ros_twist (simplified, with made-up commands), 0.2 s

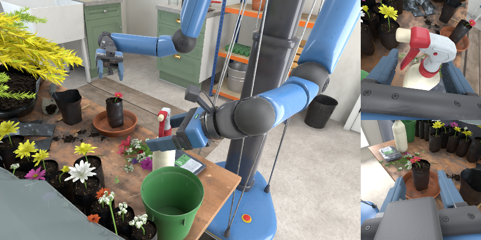R 392 -390 148, 60 76 -24, 80 -57 18, 60. L 564 -21 162, 19 -85 -49, -96 -26 8, 77. Camera 950 281 518, -70 -46 -54, -58 81 7

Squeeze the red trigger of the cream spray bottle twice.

right_twist: {linear: {x: 0.000, y: 0.000, z: 0.000}, angular: {x: 0.00, y: 0.00, z: 0.00}}
right_gripper: {position: 0.060}
left_twist: {linear: {x: 0.000, y: 0.000, z: 0.000}, angular: {x: 0.00, y: 0.00, z: 0.00}}
left_gripper: {position: 0.060}
